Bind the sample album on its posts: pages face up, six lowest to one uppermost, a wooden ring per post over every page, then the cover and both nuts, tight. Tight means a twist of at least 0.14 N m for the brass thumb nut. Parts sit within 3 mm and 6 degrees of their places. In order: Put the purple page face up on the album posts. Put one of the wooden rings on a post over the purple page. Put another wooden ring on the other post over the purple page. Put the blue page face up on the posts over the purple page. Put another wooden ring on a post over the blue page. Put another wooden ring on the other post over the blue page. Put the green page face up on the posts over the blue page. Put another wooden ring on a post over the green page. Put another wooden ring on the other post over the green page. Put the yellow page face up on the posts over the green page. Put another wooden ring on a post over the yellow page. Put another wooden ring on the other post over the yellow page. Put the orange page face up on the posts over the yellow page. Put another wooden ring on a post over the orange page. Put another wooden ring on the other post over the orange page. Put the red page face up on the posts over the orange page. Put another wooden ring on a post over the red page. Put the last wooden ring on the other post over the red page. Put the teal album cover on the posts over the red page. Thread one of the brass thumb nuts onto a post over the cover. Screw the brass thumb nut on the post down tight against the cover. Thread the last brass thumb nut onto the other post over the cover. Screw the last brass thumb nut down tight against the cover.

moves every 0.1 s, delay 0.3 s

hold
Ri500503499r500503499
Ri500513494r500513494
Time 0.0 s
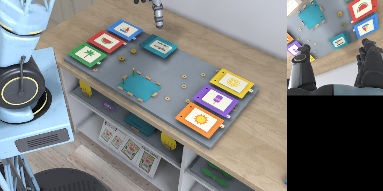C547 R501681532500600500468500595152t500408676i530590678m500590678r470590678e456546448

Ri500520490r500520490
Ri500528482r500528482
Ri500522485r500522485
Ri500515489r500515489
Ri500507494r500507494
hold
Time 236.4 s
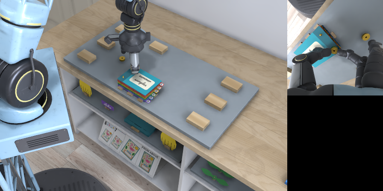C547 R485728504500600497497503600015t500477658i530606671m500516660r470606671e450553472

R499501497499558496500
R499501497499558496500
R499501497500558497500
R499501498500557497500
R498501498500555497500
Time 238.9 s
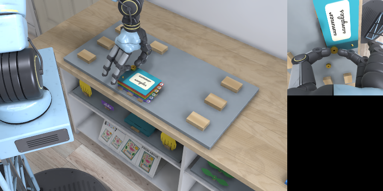C547 R483728503498600493420494440020t500475658i530605671m500518660r470606671e399581515

R500500499500483501500i500509493r500509493
R500500498500471502500
R501499498500460502500e512485489
R501499499500454502500
R500500499500451503500i500501499r500501499
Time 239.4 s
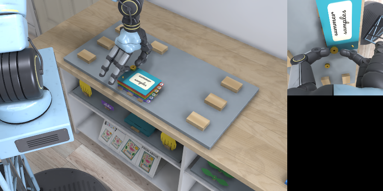C547 R483728503498600492427494432028t500473658i530622660m500524660r470621660e400580514

R501500499500451503500
R501499498500450503500
R500499499500448503500e519482481
R501499499500448503500
R501500500500448503500
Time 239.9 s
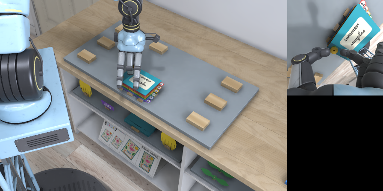C547 R484728502500600492498492400027t500474658i530624657m500524660r470624657e409571506

R502500500500447503500
R501500500500446503500
R501499500500446503500
R501499500500446503500
R502499501500445503500
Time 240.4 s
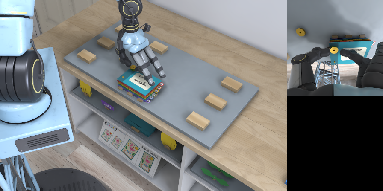C547 R484728502502600493580494440027t500474658i530624657m500524660r470625657e421562496

R501500501500444504500e524492481
R501500501500443504500
R500500501500443504500
R500500501500443504500
R500499501500443504500
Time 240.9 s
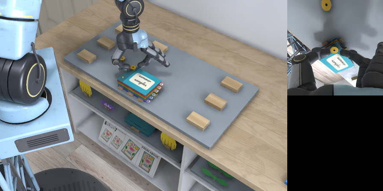C547 R485728503503600495594499534027t500474658i530624657m500524660r470625657e434556485

R500500501500443503500
R500500501500443503500
R499500501500442504500
R499499501500442504500
R499500500500443504500e520501484
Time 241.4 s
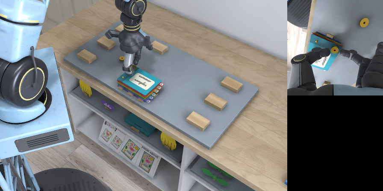C547 R485728503501600496519503598027t500474658i530624657m500524660r470625657e447553475

R498500500500443504500
R498500500500443504500
R499500499500443504500
R499500498500443504500
R498500499500442504500e518504486
